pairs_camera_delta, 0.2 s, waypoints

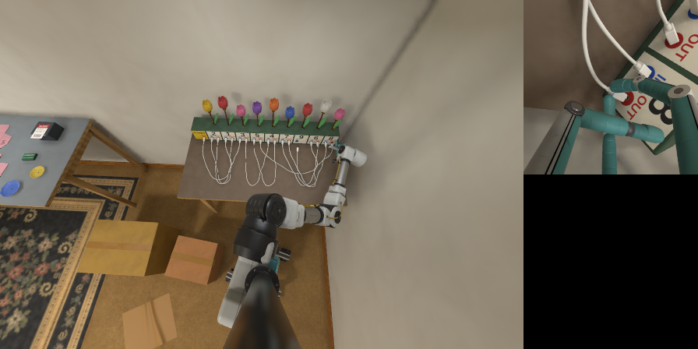R 481 -180 1281, -8 -32 94, -9 -94 -33, 35, tips 0 54 154, 10 0 197, -8 2 197. Base. Head -72 66. Camera 1991, 0 -40 -92

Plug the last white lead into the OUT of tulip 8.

position x=+0 y=-1 z=+0 grip=-15 thumb thumb_x=+0 thumb_y=-1 thumb_z=+0 index index_x=-13 index_y=+0 index_z=-4 middle middle_x=+13 middle_y=-4 middle_z=-5 | base forward=+0 left=+0 turn_left=+0.0
